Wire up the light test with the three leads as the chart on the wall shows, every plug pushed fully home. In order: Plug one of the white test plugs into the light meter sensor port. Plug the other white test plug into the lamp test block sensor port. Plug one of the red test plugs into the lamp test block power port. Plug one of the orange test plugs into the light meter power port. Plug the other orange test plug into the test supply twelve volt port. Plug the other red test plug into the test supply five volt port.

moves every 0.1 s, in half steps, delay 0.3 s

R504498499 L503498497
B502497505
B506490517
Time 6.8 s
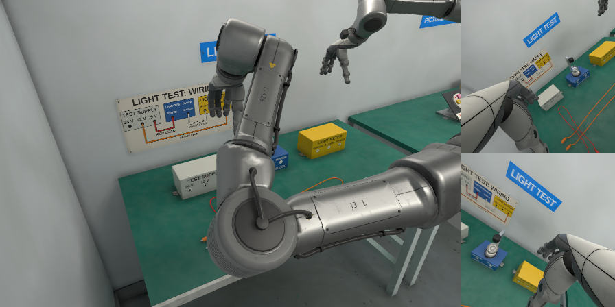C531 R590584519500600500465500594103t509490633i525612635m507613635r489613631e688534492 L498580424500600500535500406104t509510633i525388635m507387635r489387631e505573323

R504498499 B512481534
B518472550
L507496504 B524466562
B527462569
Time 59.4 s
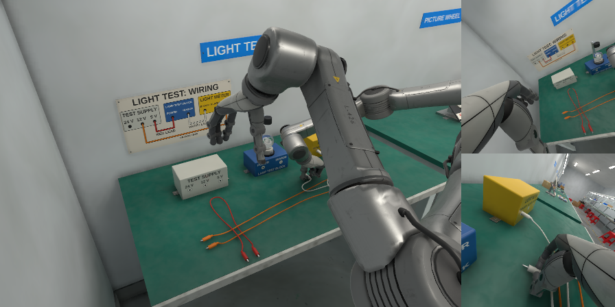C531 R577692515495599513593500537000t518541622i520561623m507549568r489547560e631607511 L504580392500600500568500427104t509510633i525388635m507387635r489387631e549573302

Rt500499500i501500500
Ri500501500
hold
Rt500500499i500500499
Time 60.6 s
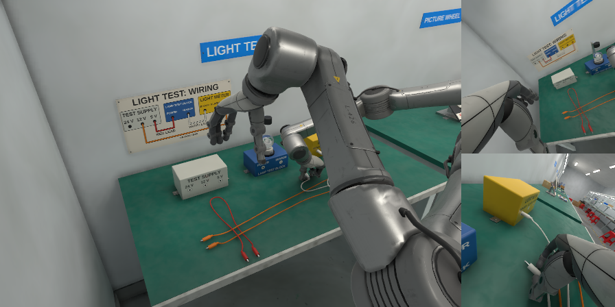C531 R576692514494599513593500538007t517534622i520567623m507549568r489547560e631607511 L504580392500600500568500427104t509510633i525388635m507387635r489387631e549573302

Rm500501505
Rm500500502r500498504
Rm500500502
hold
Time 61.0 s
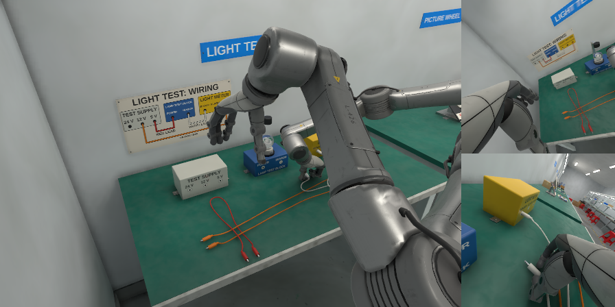C531 R576692514494599513593500538007t517534622i519568623m507546577r489545567e631607511 L504580392500600500568500427104t509510633i525388635m507387635r489387631e549573302

hold
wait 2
R502498501500512500500
R502500501500524500500
R502500501500530498500
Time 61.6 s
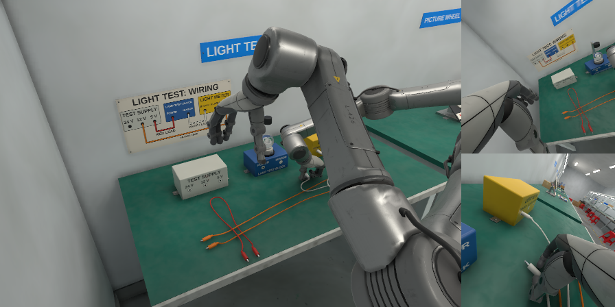C531 R576692514494599513593500538008t517534622i518568624m507547580r489543571e631607511 L504580392500600500568500427104t509510633i525388635m507387635r489387631e549573302

R502500500500530498500
R502502500500530500500
R504504499500528502500
R504502499500518500500
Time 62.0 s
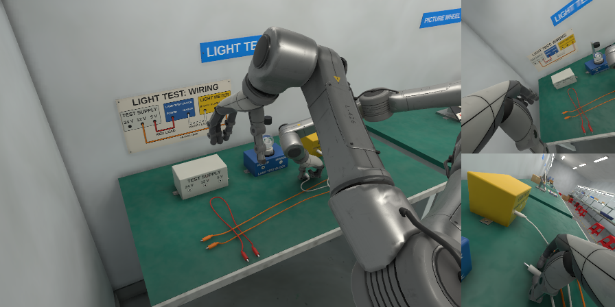C531 R576692515498599514598499522008t517534622i518568624m507547580r489543571e629609508 L504580392500600500568500427104t509510633i525388635m507387635r489387631e549573302

hold
hold
R504502499500500502500t500499501i499502501
hold
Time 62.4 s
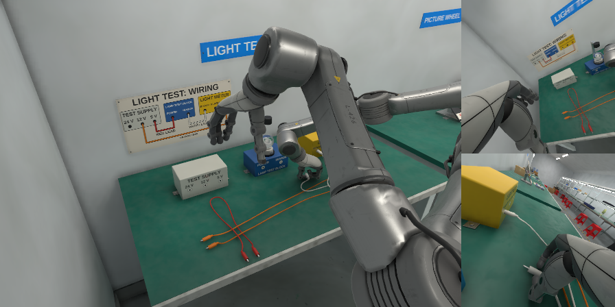C531 R576692515500599514600499506007t517534622i518567623m507547580r489543571e627610505 L504580392500600500568500427104t509510633i525388635m507387635r489387631e549573302

hold
Rt500501500i500500501
Rt500504501i500496501
hold
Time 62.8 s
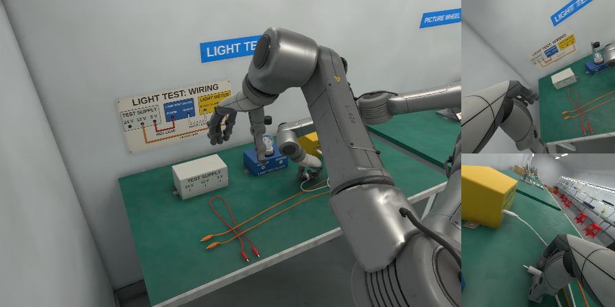C531 R576692515500599514600500505007t517534622i518567623m507547580r489543571e627610505 L504580392500600500568500427104t509510633i525388635m507387635r489387631e549573302

Rt501505500i501495500
Rt501506500i501495500
Rt501506500i501495500
Rt500501500i500499500
Rt501509496i502490495m500500498r500500498
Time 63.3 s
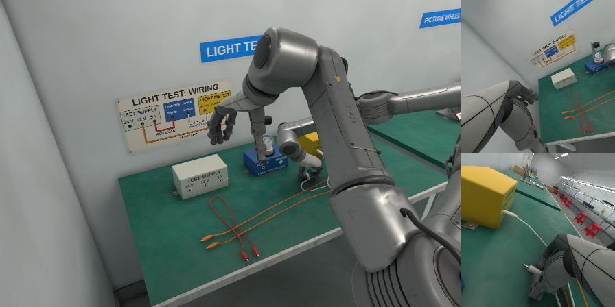C531 R577692515500599514600499505003t517537623i518566624m507547580r489543571e627610505 L504580392500600500568500427104t509510633i525388635m507387635r489387631e549573302

Rt502518491i503481489m500500496r500500497
Rt502524488i504477486r500500497
Rt502523489m500500497r500500497
Rt503523490i500480488m500500497r500500497
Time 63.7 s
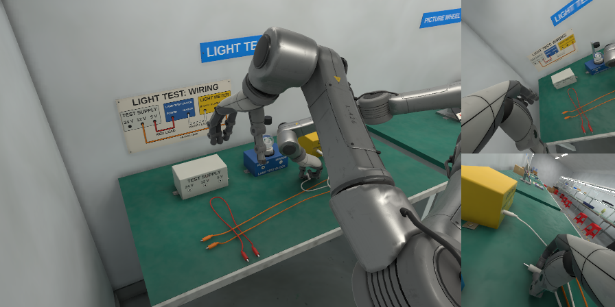C531 R577692515500599514600499505000t518540622i519564623m507547580r489543571e627610505 L504580392500600500568500427104t509510633i525388635m507387635r489387631e549573302

Rt503523490m500500497r500500497
Rt503523489m500500497r500501497
Rt503523489m500500497r500501497
Rt502523489m500500497r500501497
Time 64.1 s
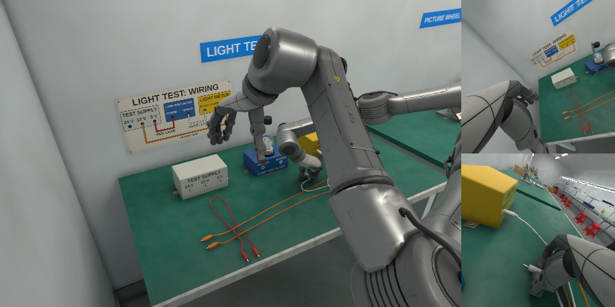C531 R576693515500599514600500505000t518541621i520562622m507547575r489543567e627610505 L504580392500600500568500427104t509510633i525388635m507387635r489387631e549573302

Rt502523490m500500497
Rt502523490m500501497r500501498
R504496499t502523490
R502480500t502523489m500501499r500502499
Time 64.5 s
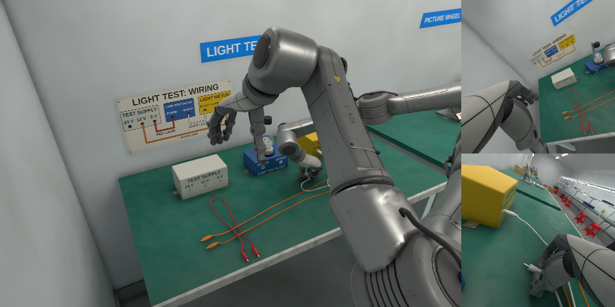C531 R576693515500599514600500505000t518541621i519562622m507547571r489544563e627610505 L504580392500600500568500427104t509510633i525388635m507387635r489387631e549573302

R502462500500498502500t502523489
R498454500499492513500t502523489
R498460499497488521500t502523490
R500476498496492517500t502523490e521478536
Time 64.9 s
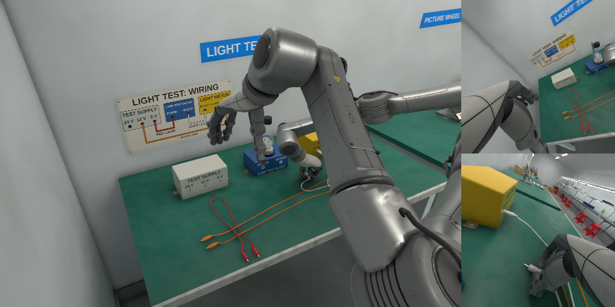C531 R576692515500599514600500505000t518541621i519562622m507548568r489546561e627609505 L504580392500600500568500427104t509510633i525388635m507387635r489387631e549573302

Rt502523489
Rt502523489
Rt502523489
R502496500498498500500t502523489
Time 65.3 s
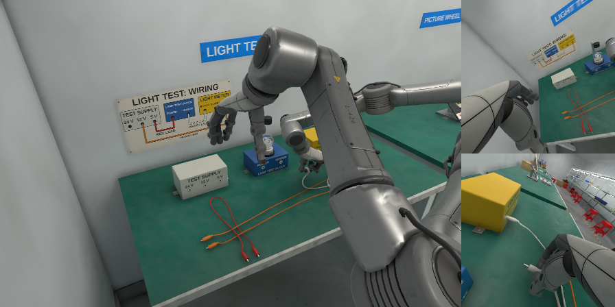C531 R575684515488599513599510511000t518541622i519562622m507548568r489547560e633604515 L505580393500600500568500427104t509510633i525388635m507387635r489387631e549573302

R497490497496492511500t502523489
R491486496495486522500t502523489
R487488495492484528500t502523489
R484494493491484531500t502523489
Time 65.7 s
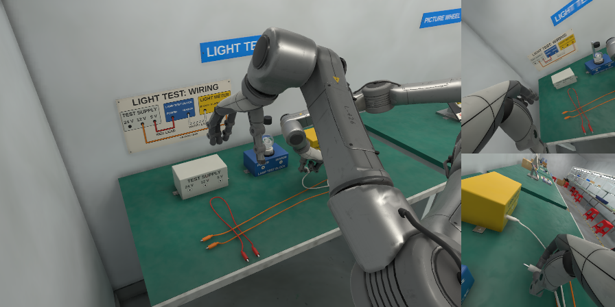C531 R575684514488599512599511512000t518541621i519562623m507548568r489547560e633604515 L504580392500600500568500427104t509510633i525388635m507387635r489387631e549573302

R484498491489482531500t502523489
R482500492489482531500t502523489
R478504493488482529500t502523489
R474506494488484527500t502523489
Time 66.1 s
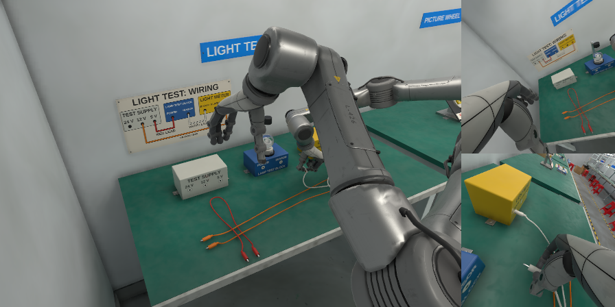C531 R571682513470595505593529521000t518541621i519562623m507548568r489547560e639602522 L504580392500600500568500427104t509510633i525388635m507387635r489387631e549573302

R471506490492488518500t502523489
R473504490t502523489
R482502492t502523489
Rt502523489
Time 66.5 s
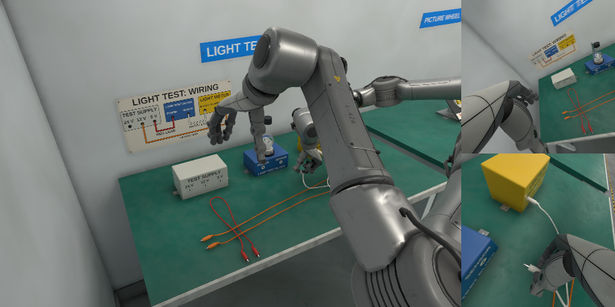C531 R565683511451587493582549529000t518541621i519562623m507548568r489547560e646604527 L504580392500600500568500427104t509510633i525388635m507387635r489387631e549573302

Rt502523489
Rt502523489
Rt502523489
Rt502523489
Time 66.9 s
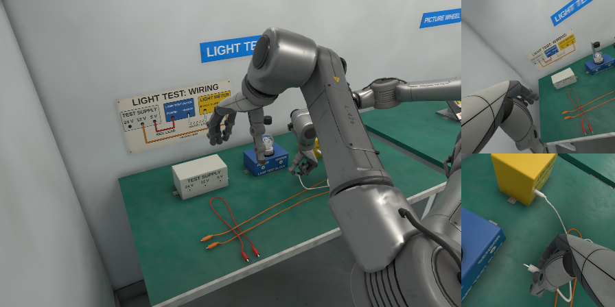C531 R560684509448585491580552530000t518541621i519562623m507548568r489547560e644605525 L504580392500600500568500427104t509510633i525388635m507387635r489387631e549573302

Rt502523489
Rt502523489
Rt502523489
Rt502523489
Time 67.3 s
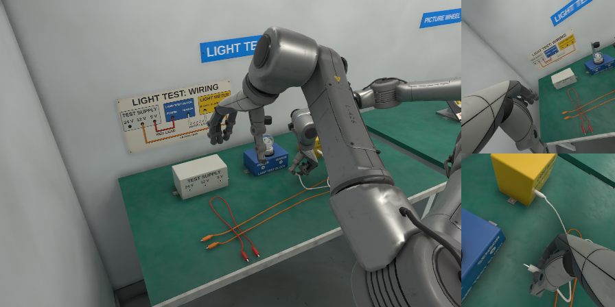C531 R561684510448585491580552530000t518541621i519562623m507548568r489547560e644605525 L504580393500600500568500427104t509510633i525388635m507387635r489387631e549573302

Rt502523489
Rt502523489
Rt502523489
Rt502523489
Rt502523489
R498498509500500502500t502523489
R489498525503500503500t502523489
R482498539505500503500t502523489
R477498544505498503500t502523489
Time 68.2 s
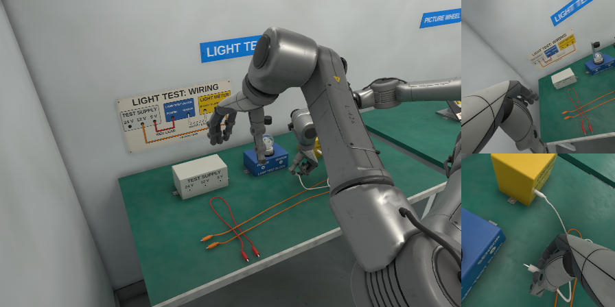C531 R560684510448585491580552530000t518541621i519562623m507548568r489547560e644605525 L504580392500600500568500427104t509510633i525388635m507387635r489387631e549573302

R477498544505498503500t502523489
R479498544505500503500t502523489
R485498534505500503500t502523489
Rt502523489
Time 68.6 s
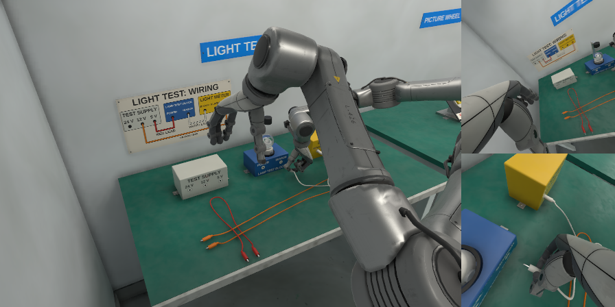C531 R556684518447584492579553532000t518541621i519562623m507548568r489547560e643604524 L504580392500600500568500427104t509510633i525388635m507387635r489387631e549573302

R503496503t502523489
Rt502523489
Rt502523489
Rt502523489
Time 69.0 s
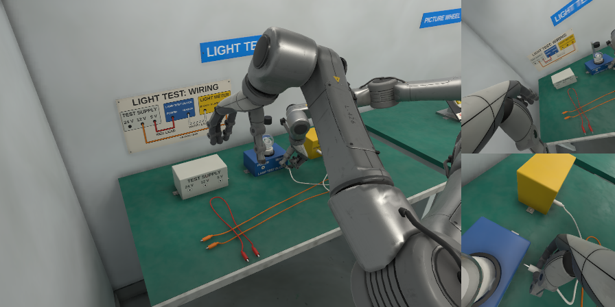C531 R553684523446584494578553534000t518541621i519562623m507548568r489547560e641603523 L504580392500600500568500427104t509510633i525388635m507387635r489387631e549573302

Rt502523489
R500498502t502523489
R498498509t502523489
R495498515t501523489
R495498515t501523489
R495498515t501523489
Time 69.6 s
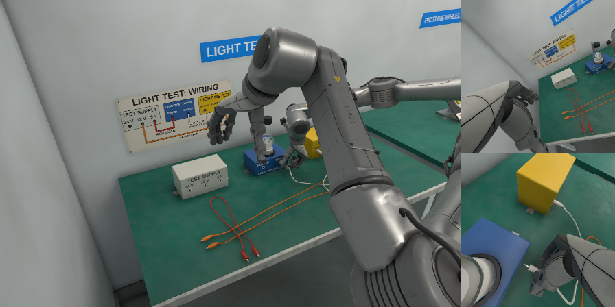C531 R553684524446584494578553534000t518541621i519562623m507548568r489547560e641603523 L504580392500600500568500427104t509510633i525388635m507387635r489387631e549573302

R496496517t501523489
R494498518502500500500t501523489
R494498520t501523489
R494498520t501523489
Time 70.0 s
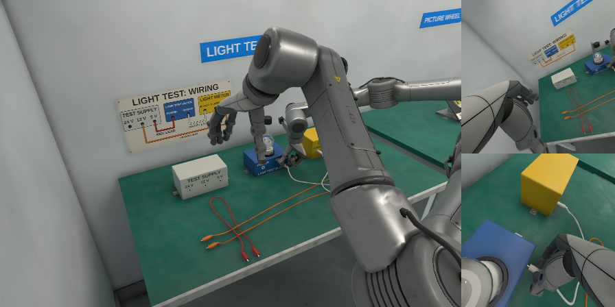C531 R552684526446584494578553533000t518541621i519562623m507548568r489547560e640603522 L504580392500600500568500427104t509510633i525388635m507387635r489387631e549573302

Rt502523489
Rt502523489
Rt502523489
Rt502523489
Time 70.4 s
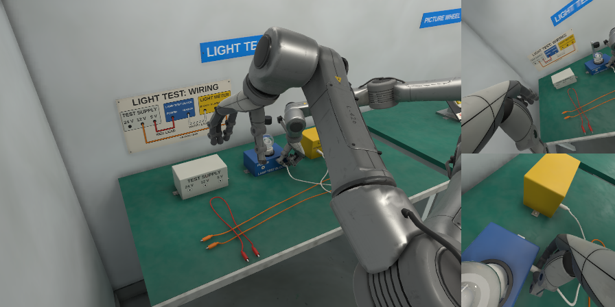C531 R551684528446584494578552534000t518541621i519562623m507548568r489547560e639603521 L505580392500600500568500427104t509510633i525388635m507387635r489387631e549573302

R497498513500500500500t502523489
Rt502523489
Rt502523490
Rt502522490
Rt502522489 Lm500501500
R499498513t502522489 Li497500500m499516499r500509501
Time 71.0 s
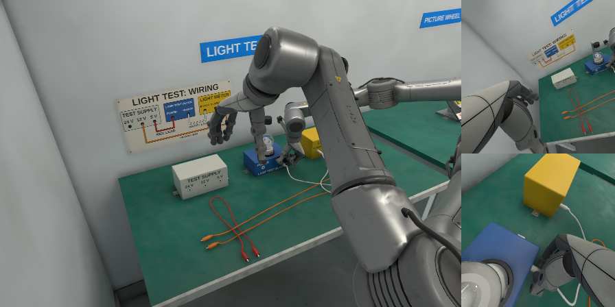C531 R551684528446584494579552533000t518541621i519563623m507548568r489547560e638603521 L505580392500600500568500427104t509510633i525388635m507387635r489387631e549573302

Rt502522489 Li494500500m498543486r499540495
Rt502522490 Li493500500m500557462r500565467
Rt502522490 Li495500500m501543450r500554446
Rt502522490 Lm502519463r502524453
Rt502522489 Li499500500r501504477
Rt502522489 Lm500501495r501500491
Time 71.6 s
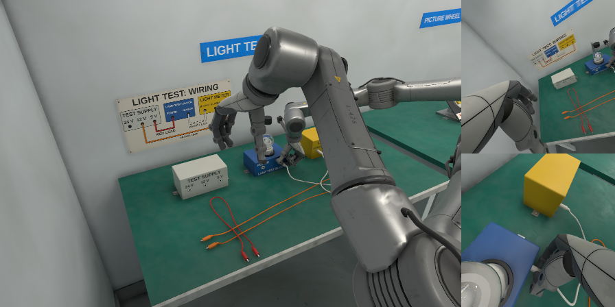C531 R551684528446584494579552533000t518541621i519563623m507548568r489547560e638603521 L504580392500600500568500427083t509510633i519388634m504434618r487433622e549573302

Rt502522489 Lr500500495
Rt502522490
R498498511t501512496i502488495 L502516508500506500500t501495501i500503501
R499498506t500500499i500499500 L502548516502518500500t501491501i499507501
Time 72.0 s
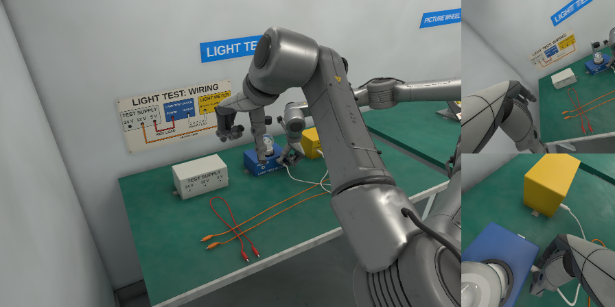C531 R551684528446584494579552533000t518541621i519563623m507548568r489547560e638603521 L504580392500600500568500427074t509510633i517388634m506453581r489457574e549573302

R501498504t500499500i500500499 L499574523502530500500t502489501i500509501
Ri500500499 L497584523504536499500t502490500i500510500
R504496499t500500499i500500499 L499582523504538499500t502491499i500509500
Rt500499500i500501500 L502576518506540499500t502491496i500510497
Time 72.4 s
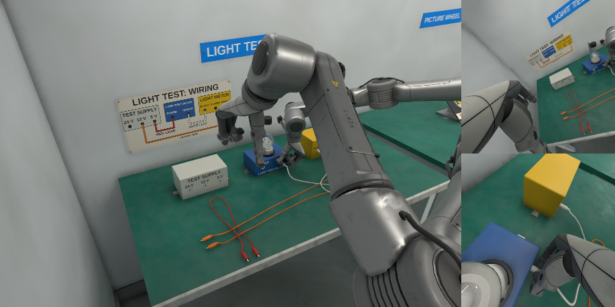C531 R551684528446584495579552533000t518540621i519563623m507548568r489547560e638603521 L504584394500600500564500423066t510505634i516392635m506453580r489457571e549575301

R510490498t500497500i500503500 L502572518506540499500t502491492i500510493
R515480501 L502568518504540499500t503491490i500510490
R521468501t500497500m500500502r500499502 L500566518504538499500t502491492i500509491
R524454498t500497500m500499506r500498505 L501564520503538497500t502490496i501509495
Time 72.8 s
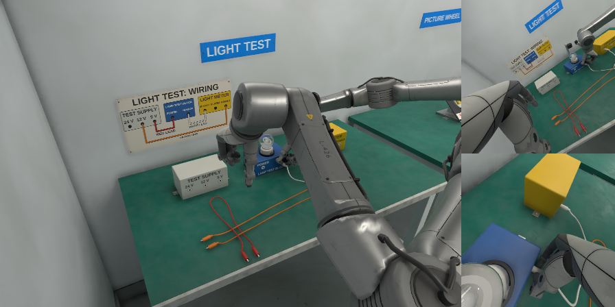C531 R551684529446584495578552533002t518539621i519565623m507548568r489547560e639603522 L503602399502600502541501409046t512491633i516406635m506453580r489457571e549583301

R521438495t500498501m500500506r500497507 L500562518503540497500t501492499i501509499
R512422497t500498501i500500501m500500507r500498507 L500560516503540497500i501510500
R502414500m500500506r500499505 L500560516503538497500i500505500
R492410502m500499505r500500503 L500560516503538497500t501497500i501505500
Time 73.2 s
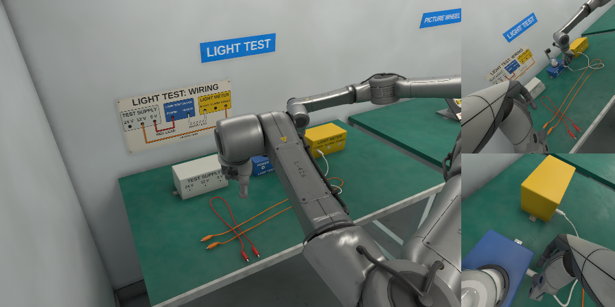C531 R554678528446584495578552534006t517535621i519568623m507548571r489545563e643599526 L503616403504600503514503401027t515479623i517419624m506453580r489457571e547588304

R488416503m500500502 L502560516503540497500t501496500i501504500
R490428502m500500501r500500501 L500560516501540498500t501495500
R494450501 L500560518501538498500t501495500i500502500
R498476500 L501560520501538498500t500495498i500505498
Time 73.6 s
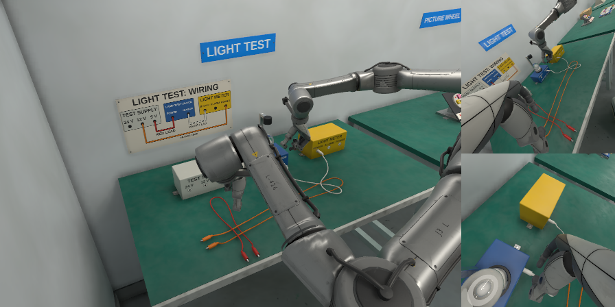C531 R555661528446584495578552534007t517534622i519568624m507547579r489543570e644590530 L503629407508600504486505401017t516474623i518428624m506453580r489457571e542595310

L503562520501540498500t500498500i499501500
R504498499 L500562518500540498500
L500564518500538498500
L501566520499538496500
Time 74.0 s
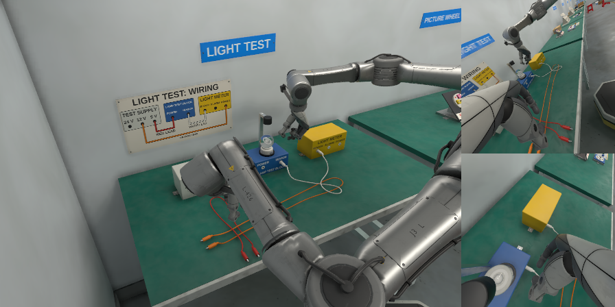C531 R553651529446584495578552534007t517534622i519568624m507547580r489543571e643584530 L502643410511599503458507409009t517468622i518432624m506453580r489457571e538604321

L501572522499540496500
L500574525500540498500
L500578525498538499500
L500580525498534499500
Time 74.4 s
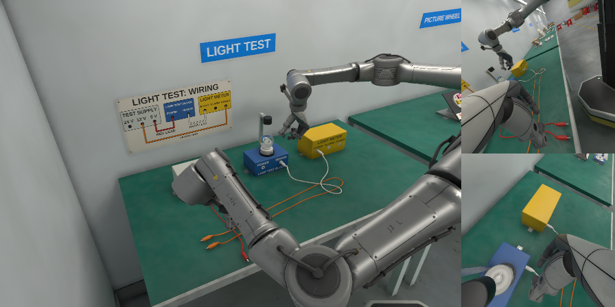C531 R553651529446584495578552534007t517534622i519568624m507547580r489543571e643584530 L502657414514599499435509425009t517467623i518432624m506453580r489457571e534613334

L501574522498528500500
L502558516498518500500
L502536510499508502500
L503514503
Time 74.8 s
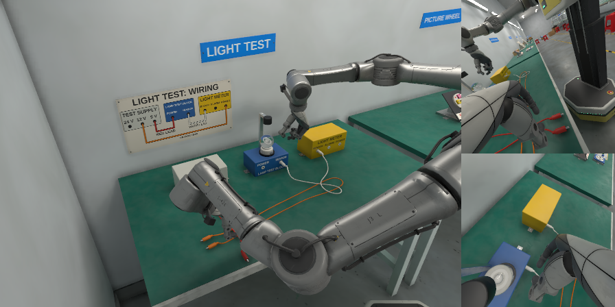C531 R553651529446584495578552534007t517534622i519568624m507547580r489543571e643584530 L501673419517598495417511445009t517467623i518432624m506453580r489457571e531620351

hold
L502496500
hold
hold
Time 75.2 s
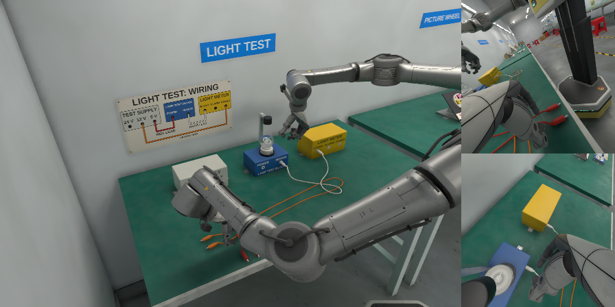C531 R553651529446584495578552534007t517534622i519568624m507547580r489543571e643584530 L501682422516598493413511453009t517467623i518432624m506453580r489457571e532624358

hold
hold
hold
hold
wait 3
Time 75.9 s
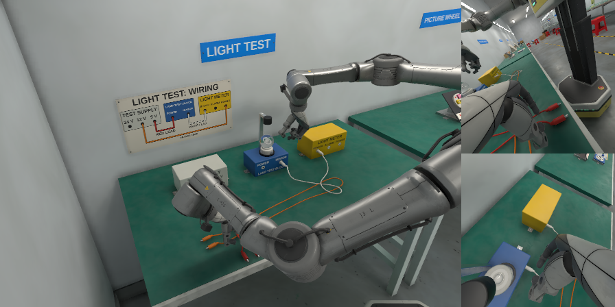C531 R553651529446584495578552534007t517534622i519568624m507547580r489543571e643584530 L501682422515599493413510452009t517467623i518432624m506453580r489457571e532623358

L506496499
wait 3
L513510485
L520524471
L519536467
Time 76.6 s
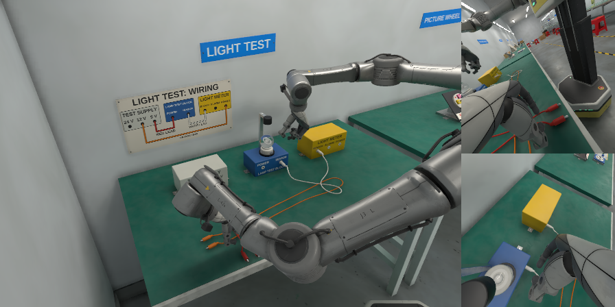C531 R553651529446584495578552534007t517534622i519568624m507547580r489543571e643584530 L501682422515599493413510452009t517467623i518432624m506453580r489457571e532623357

L515538476
L510534489500502498500
L505524497
L502512501500500500500
